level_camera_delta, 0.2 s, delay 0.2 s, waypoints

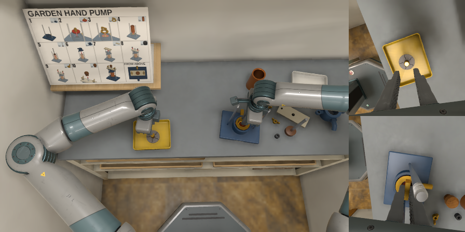R 286 1019 362, 0 100 0, 16 0 99, 11. L -96 979 320, 0 100 0, 16 0 99, 32. Base. Camera 1916, 0 94 35, 100 0 0

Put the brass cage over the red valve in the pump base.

R500515500500499500489 L500500500500499500500 B500500500
